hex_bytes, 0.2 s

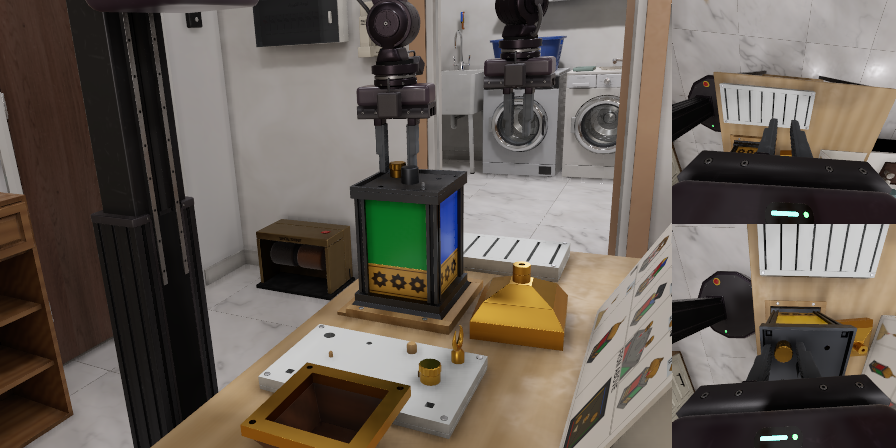R 85 190 917, 0 100 0, 93 0 -38, 34. L 310 169 1054, 0 100 0, 88 0 -47, 18. Base. Camera 376, -2 29 96, 100 6 0

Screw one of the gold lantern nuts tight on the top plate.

8037F97FA7FE7FE2F3B11800800800800800800D69800800800
